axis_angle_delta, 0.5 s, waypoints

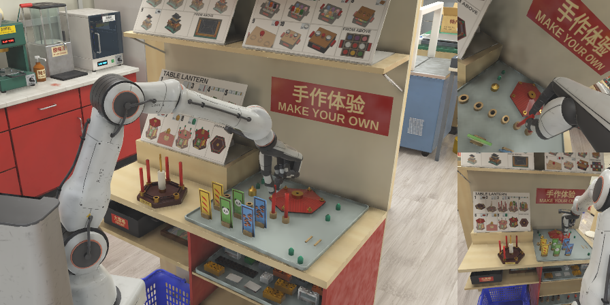R 568 -403 120, 0 1 -100, 87 -50 0, 0, tips 21 52 176, 23 81 178, 9 62 97, -14 57 87, -30 57 78. Base. Camera -814 -572 831, 90 21 -39, 22 -97 0

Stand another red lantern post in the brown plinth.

position: 0.0 0.0 2.6; rotation: -0.79 0.50 0.35 0.2; thumb: 0.1 1.0 -0.3; index: 0.1 -0.9 -0.3; middle: 0.0 0.0 -0.6; ring: -0.1 0.2 -0.6; little: 0.0 0.2 -0.5
base: -0.1 0.0 0.0
